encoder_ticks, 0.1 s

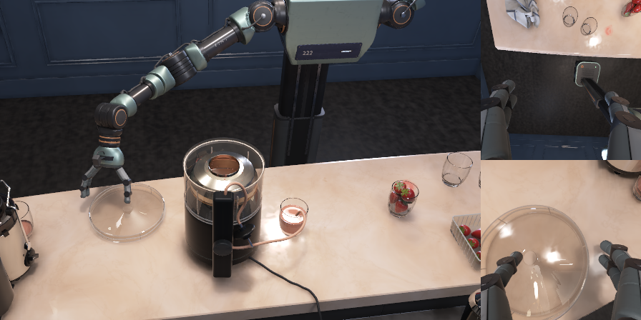R joints 27 61 48 62 -64 72, 527 -757 66, 49 -15 -86, -34 -94 -3, 113, tips 0 -65 145, 12 65 146, -12 65 147. L joints 17 136 86 -45 110 -93, 324 496 517, 0 0 -100, 0 -100 0, 126, tips 0 75 145, 12 -74 147, -12 -74 147. Torso joints 936. Camera 1631 -563 1119, -75 14 -65, 15 99 4
2357,2742,2597,2750,1319,2870,113,0,-65,145,12,65,146,-12,65,147,2236,3598,3022,1539,3296,987,126,0,75,145,12,-74,147,-12,-74,147,936

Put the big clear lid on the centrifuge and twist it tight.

2363,2735,2585,2745,1325,2862,104,0,-61,145,12,60,146,-12,61,147,2235,3598,3021,1539,3296,987,126,0,75,145,12,-74,147,-12,-74,147,936
